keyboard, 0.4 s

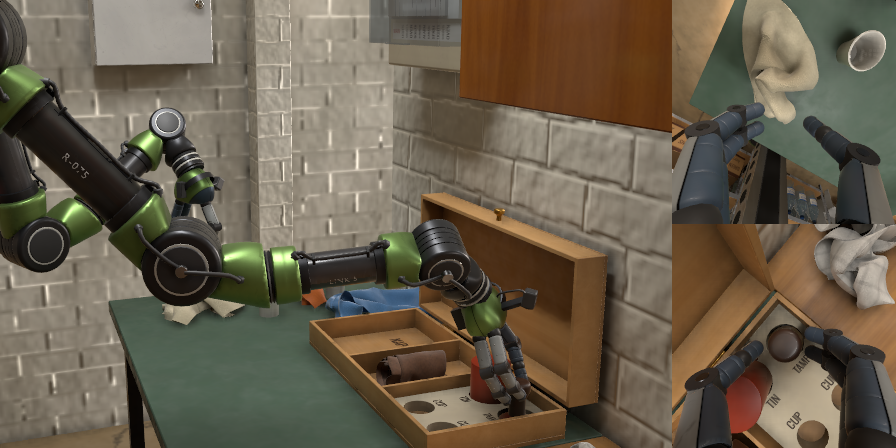R 259 513 1188, 40 90 -17, -41 0 -91, 45, tips 0 -32 145, 12 31 146, -12 30 146. L -281 439 1717, 0 100 -1, 80 -1 -60, 43, tips 0 30 146, 12 -29 146, -12 -29 147. Base. Camera 586, 0 23 97, 100 0 0

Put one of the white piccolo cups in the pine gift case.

R> a19 r46 w3 q2 L> a6 f1 w15 q2 x1
